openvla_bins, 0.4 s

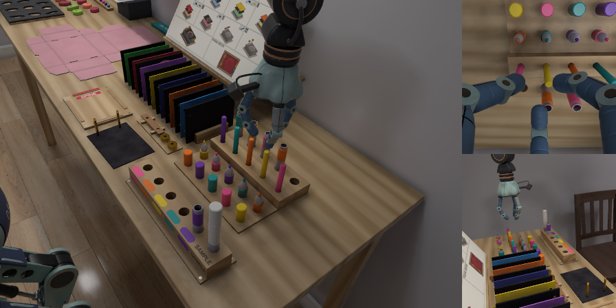R 68 -39 665, -9 77 64, -11 -64 76, 32, tips 0 -24 147, 21 12 146, -20 12 146. Base. Camera 559, 6 -76 -64

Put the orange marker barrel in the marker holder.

162 127 179 128 130 126 58 128 128 128 128 128 128 128 128 128 128 128 128
